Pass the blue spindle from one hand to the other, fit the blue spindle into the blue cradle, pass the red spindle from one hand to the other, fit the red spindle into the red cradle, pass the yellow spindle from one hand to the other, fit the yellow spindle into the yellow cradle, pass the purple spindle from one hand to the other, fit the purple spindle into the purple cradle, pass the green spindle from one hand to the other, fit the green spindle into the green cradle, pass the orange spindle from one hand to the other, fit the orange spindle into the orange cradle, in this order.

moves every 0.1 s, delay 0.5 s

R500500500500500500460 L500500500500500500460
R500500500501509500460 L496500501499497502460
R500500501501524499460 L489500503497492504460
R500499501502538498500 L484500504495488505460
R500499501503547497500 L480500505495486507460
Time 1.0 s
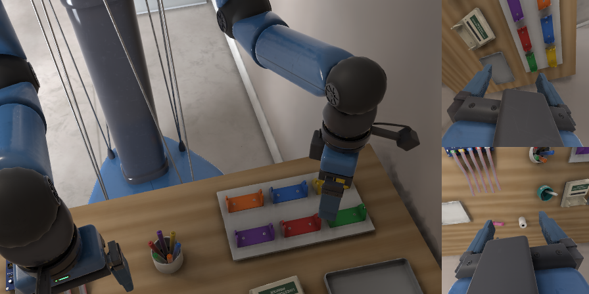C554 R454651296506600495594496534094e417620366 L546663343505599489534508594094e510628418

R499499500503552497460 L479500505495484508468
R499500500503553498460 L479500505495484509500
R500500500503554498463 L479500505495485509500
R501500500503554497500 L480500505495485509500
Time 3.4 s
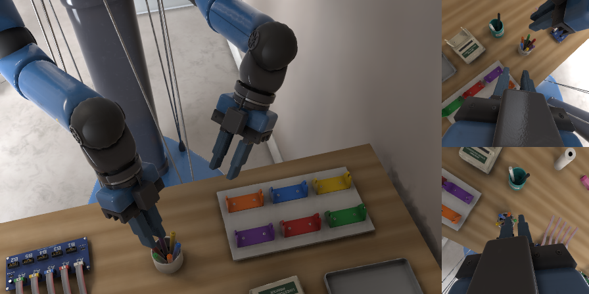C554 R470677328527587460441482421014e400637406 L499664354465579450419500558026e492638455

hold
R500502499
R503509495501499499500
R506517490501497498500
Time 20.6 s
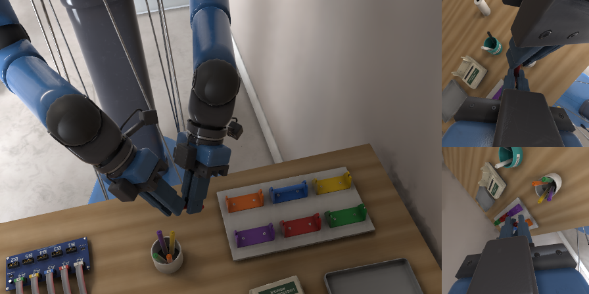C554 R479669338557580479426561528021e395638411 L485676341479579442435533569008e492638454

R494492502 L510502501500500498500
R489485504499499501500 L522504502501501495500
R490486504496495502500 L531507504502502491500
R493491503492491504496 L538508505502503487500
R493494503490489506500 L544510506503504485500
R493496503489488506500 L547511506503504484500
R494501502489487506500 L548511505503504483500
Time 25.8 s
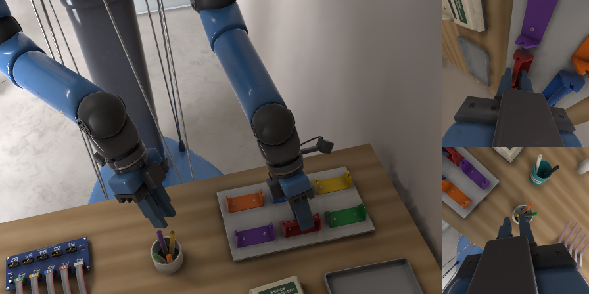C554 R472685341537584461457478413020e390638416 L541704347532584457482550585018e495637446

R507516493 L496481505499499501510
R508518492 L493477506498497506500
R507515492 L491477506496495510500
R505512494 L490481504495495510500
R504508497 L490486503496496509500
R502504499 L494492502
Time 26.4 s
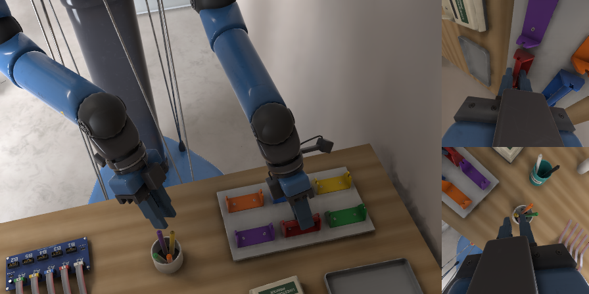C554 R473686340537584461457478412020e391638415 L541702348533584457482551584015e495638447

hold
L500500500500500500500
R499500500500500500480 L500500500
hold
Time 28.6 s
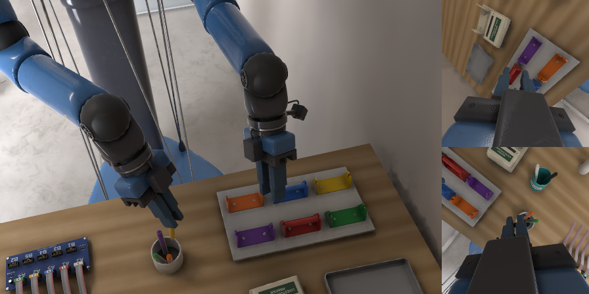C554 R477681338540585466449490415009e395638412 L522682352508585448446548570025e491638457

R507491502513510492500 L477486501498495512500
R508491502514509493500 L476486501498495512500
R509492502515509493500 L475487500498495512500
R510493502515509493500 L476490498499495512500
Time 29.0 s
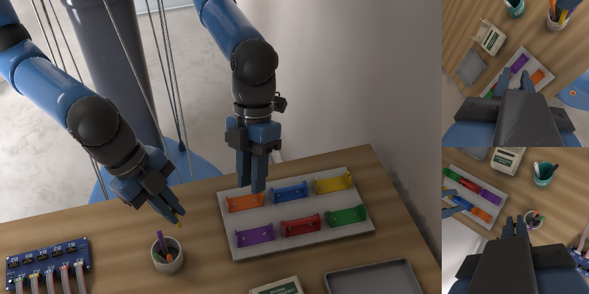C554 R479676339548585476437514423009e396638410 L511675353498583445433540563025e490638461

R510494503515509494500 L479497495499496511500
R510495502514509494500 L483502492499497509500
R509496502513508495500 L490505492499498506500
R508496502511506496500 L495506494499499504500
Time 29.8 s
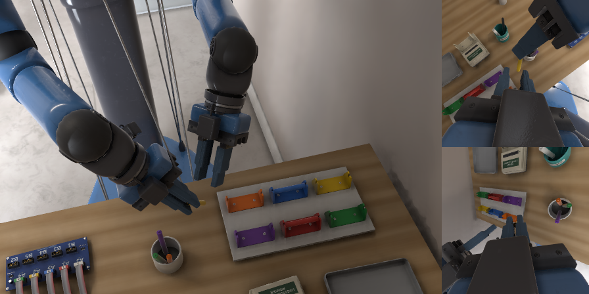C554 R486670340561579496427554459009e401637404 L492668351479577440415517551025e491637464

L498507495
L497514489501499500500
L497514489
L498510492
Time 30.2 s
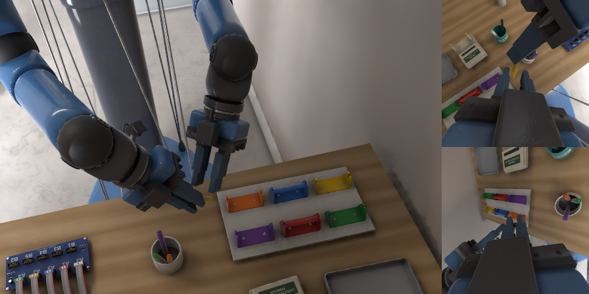C554 R488669341563578500427559466009e402637402 L491670349478577440415515550025e491637463

R500500500500501500500 L499505496
hold
R499499501500500500500
L500499501500500500474
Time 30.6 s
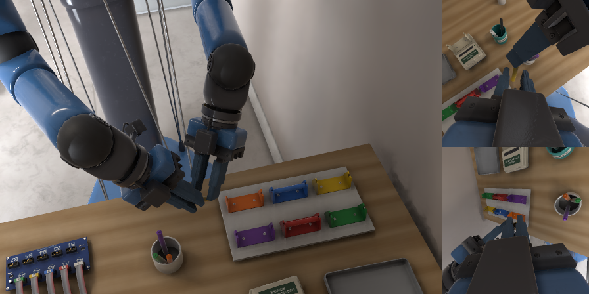C554 R488669341563578499427559466009e402637402 L490674347479577440414514549025e491638461

hold
hold
hold
hold
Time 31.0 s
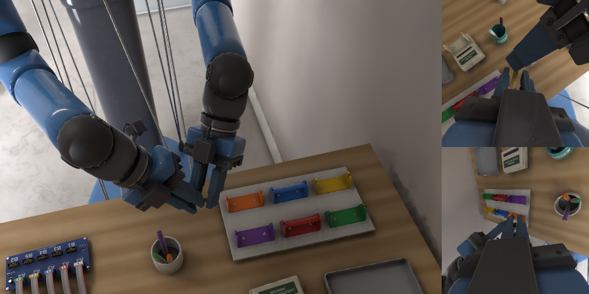C554 R488669341563578499426559467009e402637403 L490676345479577440414515549025e492638459

hold
hold
hold
R500500500500500500515
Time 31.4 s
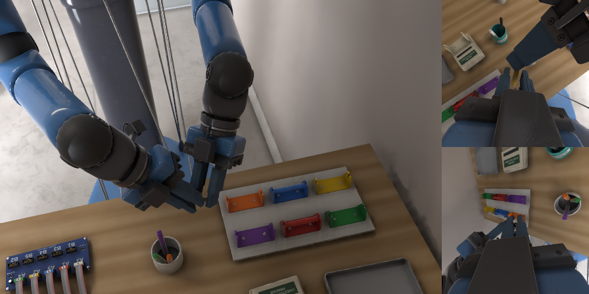C554 R488669341563578499427559467009e402637403 L490676345479577440414515549016e492638459

hold
hold
hold
hold
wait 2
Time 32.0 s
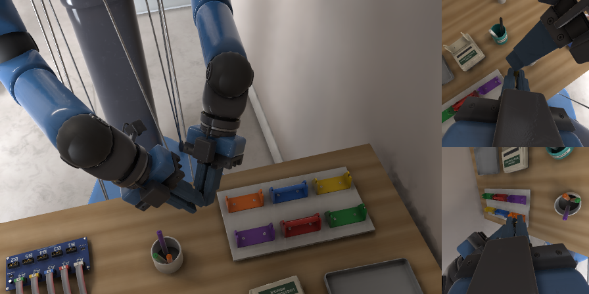C554 R488669341563578499427559467009e402637403 L490676345479577440414515549009e492638459

L500500500
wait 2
R495494500499500501500
R489489500496499502500 L502500501
R485493501492497504500 L510501505501501498500
R482500501488496506500 L521503509501503494500
R483508501486495508500 L533506513501505490500
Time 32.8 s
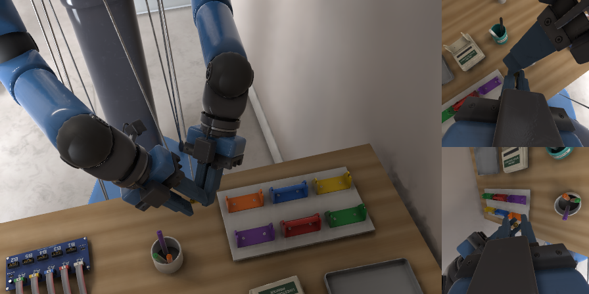C554 R488669341563578499427559467024e402637403 L490676345479577440414515549009e492638459

R484514500485495509500 L541508516501506486500
R485517500485495509500 L545508518502507484500
R486518500486495509500 L547508519503508483500
R486518501486495510500 L548508520504509482500
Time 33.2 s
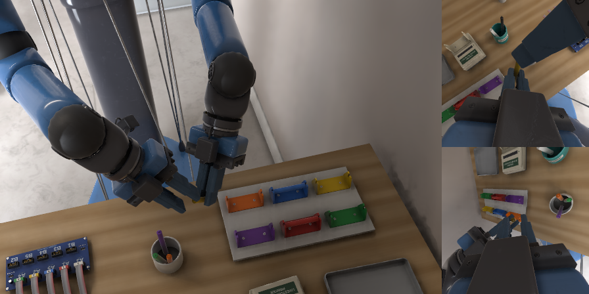C554 R484666341560580495425554462024e400637404 L492676346479578441415515550009e492638459

R485518501486495510500 L548509520504509482500
R486518500486495510500 L549509519504508483500
R486518500487495510500 L549508519504508483500
R488515501489496509500 L548508519505509483500
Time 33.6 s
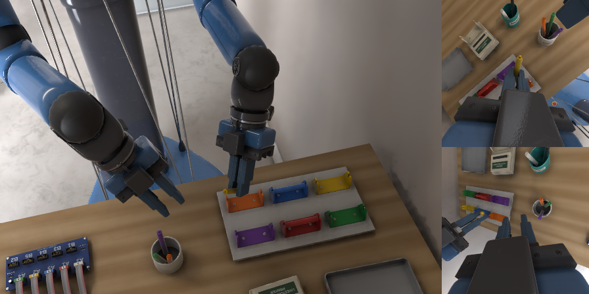C554 R477672341551584482423534446024e395638411 L509679352489582444424530558009e490638461

R490512501491497508500 L548509519506509483500
R494507500495498505500 L546512518506508484500
L541515516506508485500
L530519511505507487500
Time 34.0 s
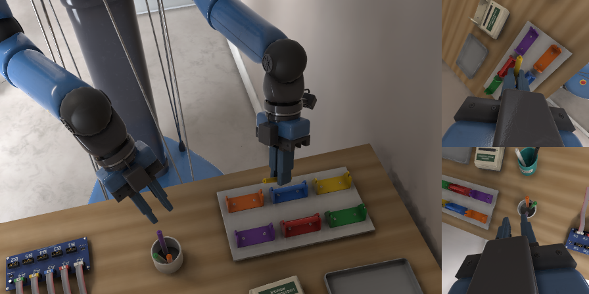C554 R470680341540586467425510435024e390638416 L530683361503586448442543569009e489638460

L518522507504505490500
L508519503503503494500
L502513501501501497500
L500507500
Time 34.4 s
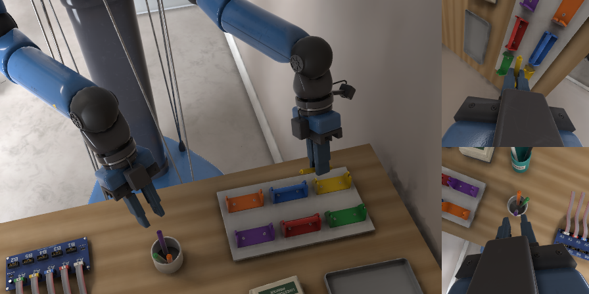C554 R466685341532585458428493431024e387638419 L550687369517587454464549579009e490638458

hold
hold
L500499500
hold
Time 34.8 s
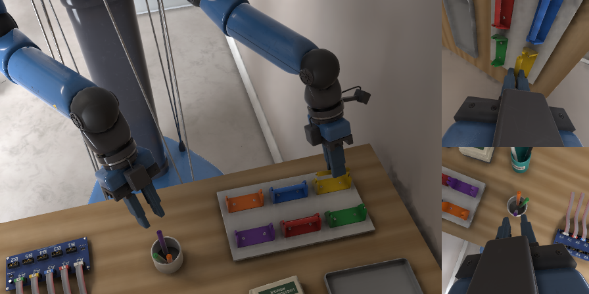C554 R466685341532585458428493431024e387638418 L560696372526587457478548585009e491638456

hold
L501502500
L502504500
L503505500
L502505500
L501504500
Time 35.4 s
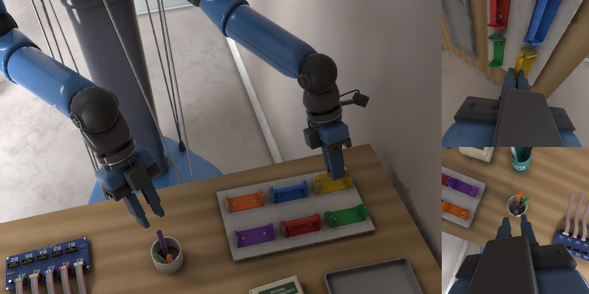C554 R466685341532585458428493431024e387638418 L560698372527586457478549585009e491638456

L501504501
L501504501501500498500
L500505500501500496500
L500505500501500495500
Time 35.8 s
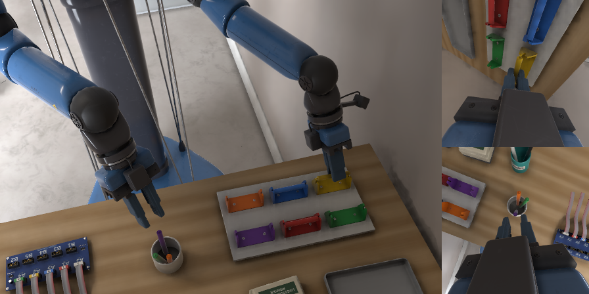C554 R466685341532585458428493431024e387638418 L560699372527586457478549585009e491638456

L500505500501500496500
hold
L499501500
hold
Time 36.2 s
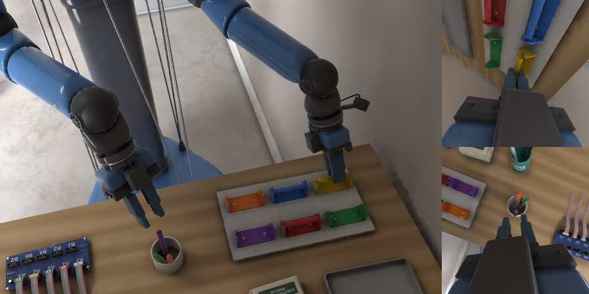C554 R466685341532585458428493431024e387638418 L561701372528586458479548585009e491638455

L500501500
L500501500500500500510
L500501500500500500507
hold
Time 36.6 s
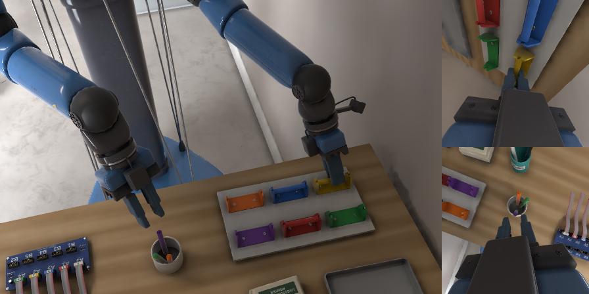C554 R466685341532585458428493431024e387638418 L561703372532585459481549585009e491638456

hold
hold
hold
hold
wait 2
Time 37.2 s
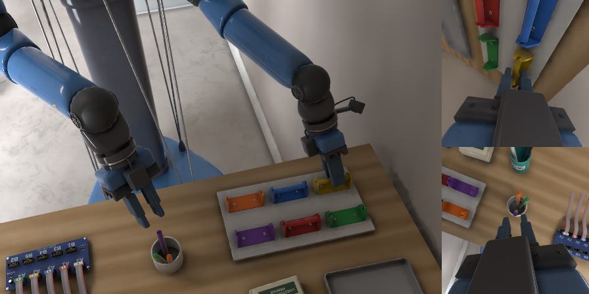C554 R466685341532585458428493431024e387638418 L561703372532585459481548585019e491638456

R503509496499500500500 L498490502
R506517492 L496480504500500501510
R507519491 L491475504498499505500
R506517492 L487475502497498508500
R505512494 L485481499498498508500
R503508496 L487488497498499506500
R502504498 L492494498
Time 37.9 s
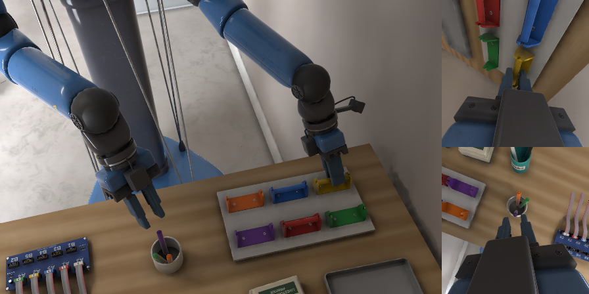C554 R467687340532585457428492431024e388638418 L560702373532585459481549585016e490638457

L497498499500500501500
hold
R500499500500500500476 L500500500
hold
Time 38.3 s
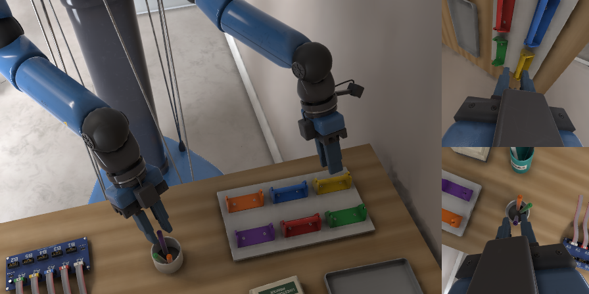C554 R469694337532585457428492431024e391638415 L555692374525587457475549583026e488638459

hold
hold
hold
hold
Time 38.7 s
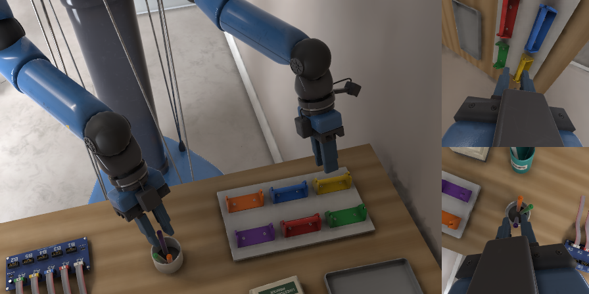C554 R470695336532585457428492431024e392638414 L553690373523587456473549583026e488638459

hold
hold
R499491501 L489495496499499503500
R499482502500500499500 L477491492498498507500
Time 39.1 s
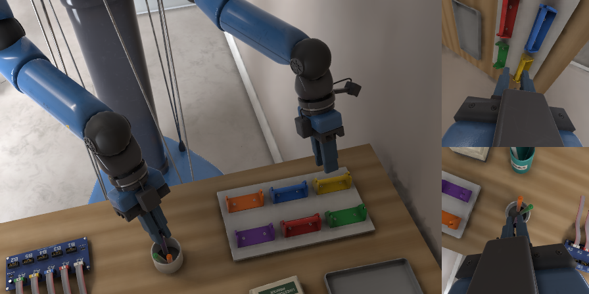C554 R470695336532585457428492431009e392638414 L553690373523587456473549583026e488638459

R499480503502501498500 L466487489497498510500
R499481503505502496500 L458484486496497512500
R499483502509504492500 L452482483496497514500
R500485502512506490500 L449481482496497516500
R502486502513507489500 L448480481496497517500
R503485501514507489500 L447480481497497517500
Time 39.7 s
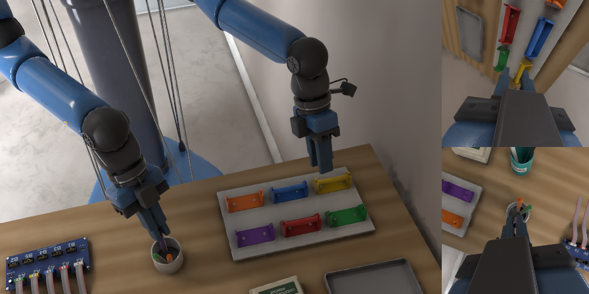C554 R470691337532584457428493431009e391638415 L549688371519587455469549582026e488638460

R504485501515506489500 L447479481497497517500
R506485501515506489500 L447479481497497517500
R507487501515506490500 L447480481497497517500
R507487501515506491500 L449483481498497516500
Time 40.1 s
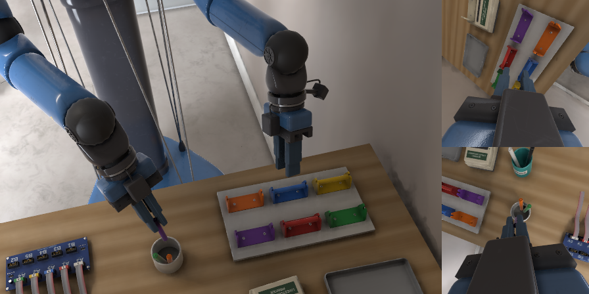C554 R469683338539585466424509436009e391638415 L528681365504587451456546577026e487637463

R508487500515507491500 L455489481498497514500
R509488500516506491500 L463496482499498512500
R509489499514505492500 L476504484499499509500
R507492499511504494500 L487508487499500506500
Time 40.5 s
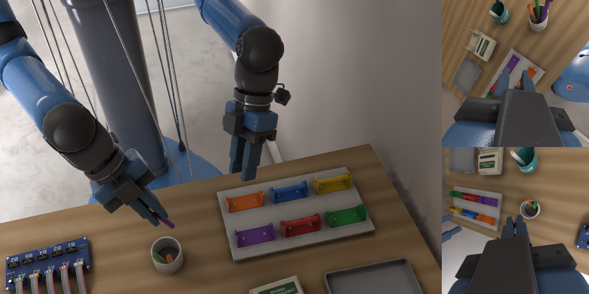C554 R471677338551584480422535448009e393638413 L505672357486584447442536573026e490637463

R505495500506502497500 L495506493
hold
hold
R499500501500500500500
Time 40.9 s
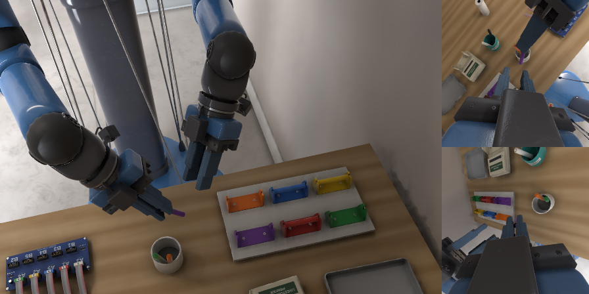C554 R475671339561579493424556467009e396638409 L486667349471578444432525569026e492638459

hold
hold
L498508494500499500500
L495514489500499501500
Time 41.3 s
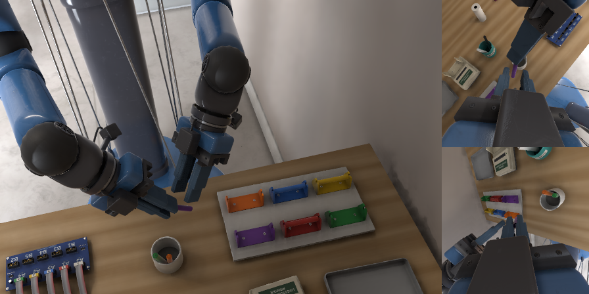C554 R477669338565576499426563476009e397637406 L482670345467576444431522569026e492638457

L495513490
L496509493
L498505497
hold
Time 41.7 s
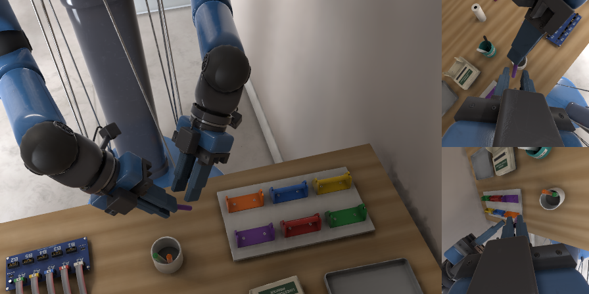C554 R477669338565576499426563476009e397637406 L482670345467576444431522569026e492638457

hold
L500499500500500500474
hold
hold
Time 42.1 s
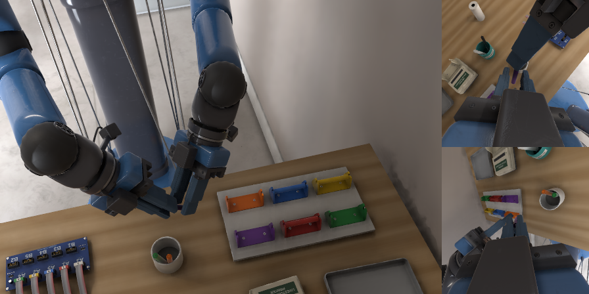C554 R477669338565576499426563476009e397637406 L480675341467576444430521569026e492638454

hold
hold
hold
hold
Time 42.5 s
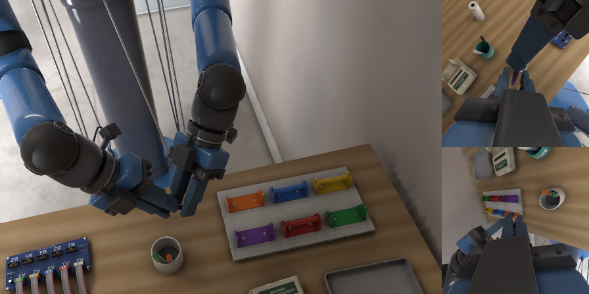C554 R477669338565576499426563476009e397637406 L480675341467576443430521569026e492638454

hold
R500500500500500500515
hold
hold
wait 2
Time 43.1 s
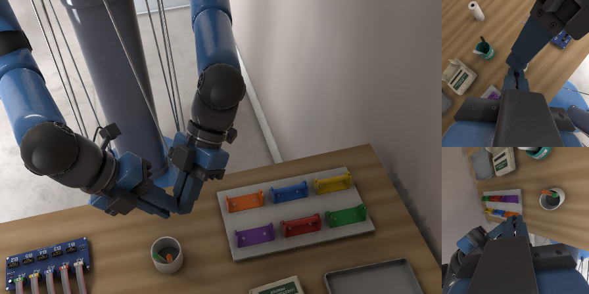C554 R477669338565576499426563476009e397637406 L480676341467576444430521569008e492638454

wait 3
R493492500 L508503501500500497500
R487485500499499500500 L516506501501501494500
R485485500496496501500 L523508501501502489500
R485489498492493503494 L527508501501503485500
R485500494489490504500 L528509501502504483500
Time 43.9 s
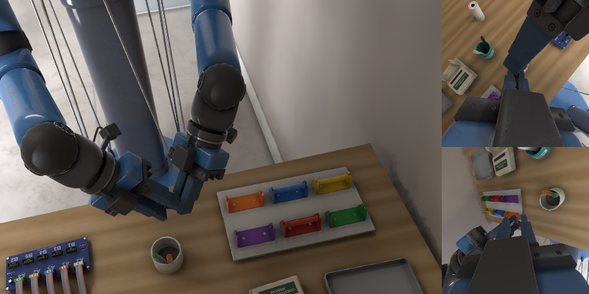C554 R477669338565576499426563476024e397637406 L480675341467576443430521569008e492638454

R487512492487488504500 L529510501502504482500
R490519490487488504500 L529510501502504482500
R492522490488489504500 L529510501503504482500
R494522491488489505500 L529511501503504482500
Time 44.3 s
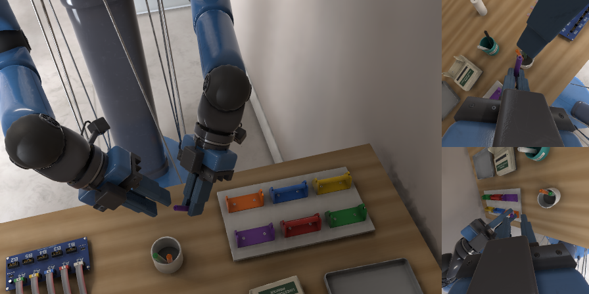C554 R472665338565576499427562472024e396637407 L486678341473579444434527570008e493638453

R494522492487488505500 L528513502503504482500
R494522491488488505500 L525516502504504483500
R494522491489488505500 L522518502504504483500
R495519492490490505500 L516519501504504484500
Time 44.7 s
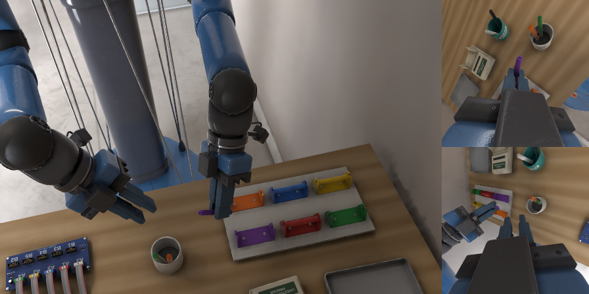C554 R467668335560579495430550450018e395638408 L499682342491585448447541575008e493638451

R496515494492492504500 L510519500504503487500
R497508497495495502500 L505516500502502492500
R499502499 L501512501
L500506501500500499500
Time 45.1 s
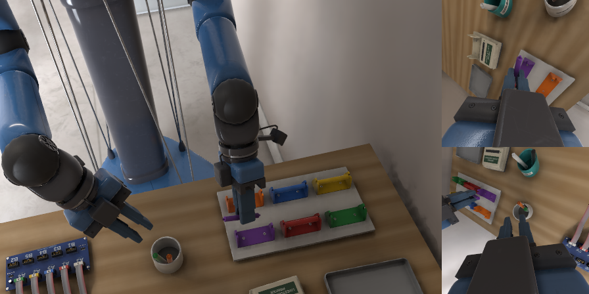C554 R464678331556582491438534430018e395638408 L511688342511587452464548580008e493638449

hold
hold
L499500500
hold
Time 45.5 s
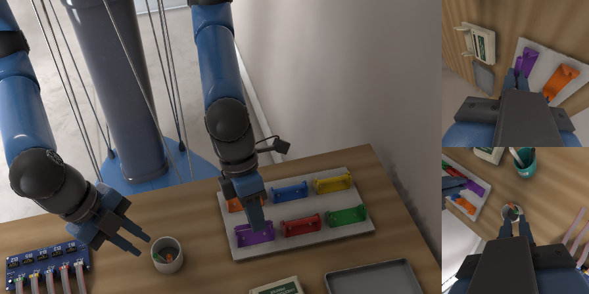C554 R462685328553584488446522419018e396638407 L516696342526586456478550584008e493638447

L501502500
L502504500
L502505500
L501504501
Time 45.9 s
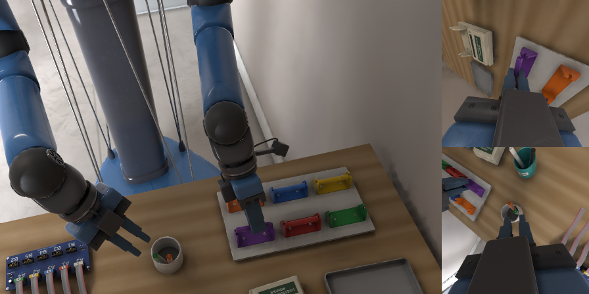C554 R462685329553584487446522419018e396638407 L516698342526586456478550584008e493638447

L501504501
L501505501
L501504500501500498500
L500505500501500496500
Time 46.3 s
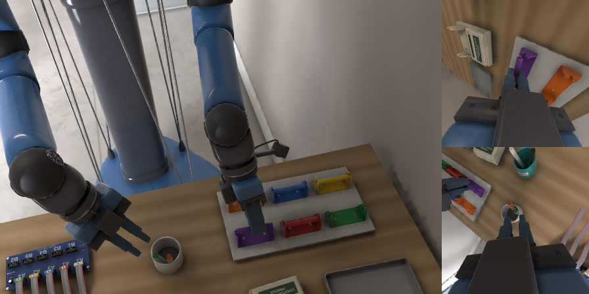C554 R462685328553584487446522419018e396638407 L517699342526586456478550584008e493638447

L500505500501500495500
L500504500501500496500
L500503500
hold
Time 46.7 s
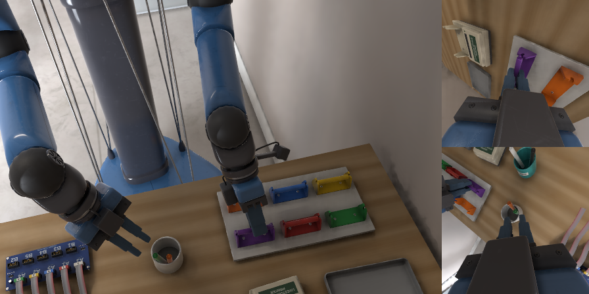C554 R462685328553584487446522419018e396638407 L517701342527586456478550584008e493638447

hold
hold
L500501500500500500510
L500501500500500500507
